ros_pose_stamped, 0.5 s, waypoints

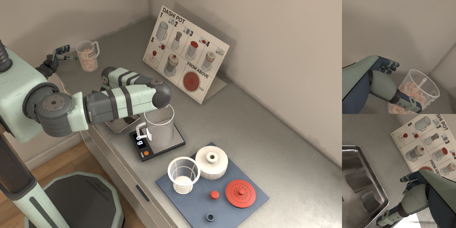R 396 -116 105, 0 -1 -100, 99 17 0, 61, tips 12 -11 103, 13 89 104, 5 36 64, -9 34 58. L 437 306 131, 93 -31 -18, -31 -95 1, 81, tips 12 11 103, 18 -89 104, 3 -90 106, -11 -90 102. Base. Camera -142 -815 1130, 47 40 -78, 65 -76 0
right_pose: {position: {x: 0.3964, y: -0.1156, z: 0.1052}, orientation: {x: 0.644, y: 0.765, z: -0.003, w: 0.003}}
right_gripper: {position: 0.0609}
right_thumb: {thumb_x: 0.0124, thumb_y: -0.0107, thumb_z: 0.1031}
right_index: {index_x: 0.0131, index_y: 0.0892, index_z: 0.1038}
right_middle: {middle_x: 0.0053, middle_y: 0.0363, middle_z: 0.0638}
right_ring: {ring_x: -0.0086, ring_y: 0.0344, ring_z: 0.0575}
left_pose: {position: {x: 0.4373, y: 0.3057, z: 0.1313}, orientation: {x: 0.760, y: -0.119, z: 0.631, w: 0.102}}
left_gripper: {position: 0.0806}
left_thumb: {thumb_x: 0.0125, thumb_y: 0.0107, thumb_z: 0.1031}
left_index: {index_x: 0.0178, index_y: -0.0888, index_z: 0.1044}
left_middle: {middle_x: 0.0034, middle_y: -0.0899, middle_z: 0.1056}
left_ring: {ring_x: -0.0108, ring_y: -0.0901, ring_z: 0.1017}
base: {forward: 0.0000, left: 0.0000, turn_left: 0.000}

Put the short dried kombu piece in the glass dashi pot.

right_pose: {position: {x: 0.3917, y: -0.1110, z: 0.0757}, orientation: {x: 0.704, y: 0.710, z: -0.008, w: 0.005}}
right_gripper: {position: 0.0407}
right_thumb: {thumb_x: 0.0123, thumb_y: 0.0039, thumb_z: 0.0969}
right_index: {index_x: 0.0122, index_y: 0.0743, index_z: 0.0968}
right_middle: {middle_x: 0.0048, middle_y: 0.0361, middle_z: 0.0621}
right_ring: {ring_x: -0.0084, ring_y: 0.0342, ring_z: 0.0559}
left_pose: {position: {x: 0.4373, y: 0.3055, z: 0.1314}, orientation: {x: 0.760, y: -0.119, z: 0.631, w: 0.102}}
left_thumb: {thumb_x: 0.0125, thumb_y: 0.0109, thumb_z: 0.1036}
left_index: {index_x: 0.0177, index_y: -0.0883, index_z: 0.1045}
left_middle: {middle_x: 0.0034, middle_y: -0.0900, middle_z: 0.1056}
